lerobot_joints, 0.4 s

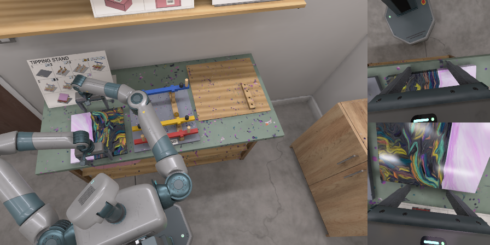R joints 94 1 -98 52 -83 85 -118, 749 22 25, 2 0 -100, 19 98 0, 120. L joints 112 25 -115 130 98 -66 88, 426 85 24, -3 0 -100, 19 98 0, 120. Torso joints 606. Base. Camera -110 -169 1228, 42 -19 -89, -39 -92 1
{"right_j1.pos": 93.8, "right_j2.pos": 1.4, "right_j3.pos": -97.8, "right_j4.pos": 52.2, "right_j5.pos": -83.3, "right_j6.pos": 85.3, "right_j7.pos": -118.5, "right_grip.pos": 94, "left_j1.pos": 111.9, "left_j2.pos": 24.9, "left_j3.pos": -114.9, "left_j4.pos": 130.1, "left_j5.pos": 97.9, "left_j6.pos": -66.0, "left_j7.pos": 87.8, "left_grip.pos": 94, "t1.pos": 606.4, "forward.pos": 0.0, "left.pos": 0.0, "turn_left.pos": 0.0}

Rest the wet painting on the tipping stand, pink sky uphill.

{"right_j1.pos": 96.3, "right_j2.pos": 4.4, "right_j3.pos": -96.6, "right_j4.pos": 57.6, "right_j5.pos": -81.0, "right_j6.pos": 87.2, "right_j7.pos": -113.4, "right_grip.pos": 94, "left_j1.pos": 115.9, "left_j2.pos": 25.7, "left_j3.pos": -113.2, "left_j4.pos": 130.7, "left_j5.pos": 101.5, "left_j6.pos": -67.6, "left_j7.pos": 84.2, "left_grip.pos": 94, "t1.pos": 606.8, "forward.pos": 0.0, "left.pos": -0.2, "turn_left.pos": 0.0}
